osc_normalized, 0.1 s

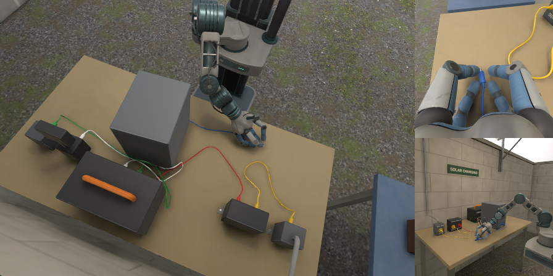R 524 308 32, 11 81 -57, 64 -50 -58, 29, tips 0 -24 157, 24 0 157, 0 24 157, -24 0 157. Base. Camera 1020 207 922, -42 -10 -90, -41 91 9

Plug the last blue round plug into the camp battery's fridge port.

[0.003, -0.002, -0.021, 0.000, 0.000, 0.000, 0.63, 0.000, 0.000, 0.000, 0.000, 0.000, 0.000, 0.000, 0.000, 0.000, 0.000, 0.000, 0.000, 0.000, 0.000, 0.000]
